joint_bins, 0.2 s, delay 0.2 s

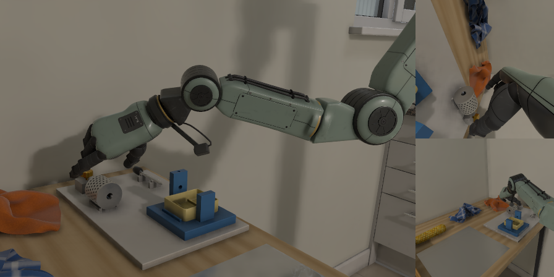R joints 21 25 79 -13 -50 -44, 739 -316 97, 13 -70 -70, 98 19 0, 67, tips 19 -3 149, 19 114 150, 8 52 90, -14 48 80. Torso joints 682. Camera 941 471 378, -47 -84 -26, -88 48 5

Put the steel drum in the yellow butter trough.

128 128 126 127 130 129 148 128 129 128 128 128 128 128 128 128 128 128 128 128
